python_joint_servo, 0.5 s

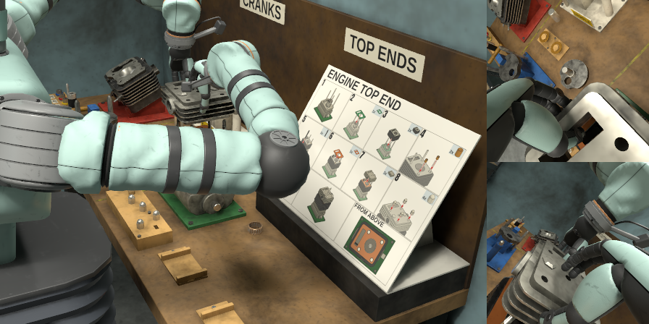R joints 81 36 -58 105 97 -46 13, 438 122 1057, 1 44 -90, 16 89 43, 55, tips 12 4 104, 20 72 106, 5 72 105. L joints 115 74 -103 113 -106 100 -66, 455 231 1021, -3 -46 -89, 0 -89 46, 9, tips 14 -30 102, 22 -52 104, 5 -52 104. Torso joints 238. Base. Camera -16 -945 1477, 42 80 -44, 89 -46 2
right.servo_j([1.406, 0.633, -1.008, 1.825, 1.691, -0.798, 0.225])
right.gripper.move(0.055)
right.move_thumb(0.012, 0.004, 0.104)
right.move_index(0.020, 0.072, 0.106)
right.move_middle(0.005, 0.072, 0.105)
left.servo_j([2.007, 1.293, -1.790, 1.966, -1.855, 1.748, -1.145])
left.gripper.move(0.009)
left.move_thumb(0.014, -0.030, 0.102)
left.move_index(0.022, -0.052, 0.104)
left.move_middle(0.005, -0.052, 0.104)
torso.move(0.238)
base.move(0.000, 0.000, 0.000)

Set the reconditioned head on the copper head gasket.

right.servo_j([1.403, 0.615, -0.993, 1.761, 1.833, -0.832, 0.094])
right.gripper.move(0.040)
right.move_thumb(0.014, 0.013, 0.104)
left.servo_j([1.994, 1.297, -1.777, 1.950, -1.817, 1.748, -1.133])
left.gripper.move(0.000)
left.move_thumb(0.015, -0.050, 0.094)
left.move_index(0.016, -0.030, 0.094)
left.move_middle(0.005, -0.032, 0.093)
